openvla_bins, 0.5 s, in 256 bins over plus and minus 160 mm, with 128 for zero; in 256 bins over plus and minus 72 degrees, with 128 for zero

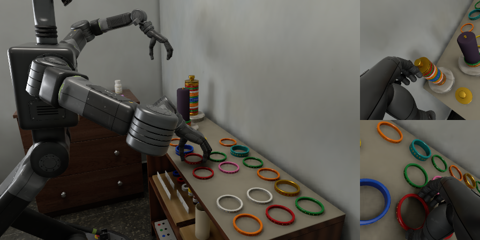R 49 136 959, 1 94 34, 100 -4 8, 64, tips 15 8 125, 21 88 125, 4 86 125, -13 83 121, -27 85 109. L -101 -320 1330, 1 94 33, -98 -5 18, 67, tips 15 -6 124, 21 -88 125, 4 -88 125, -13 -88 121, -27 -90 108. Base. Camera 475, -1 -94 -34

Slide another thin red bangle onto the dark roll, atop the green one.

122 52 156 128 119 125 131 128 126 129 129 128 128 128 128 128 128 128 128 128 128 128 128 128 128 128 128 128 179 128 128 128 128 128 128 128 128 128 128 128 128 128 128 128 128 128 128
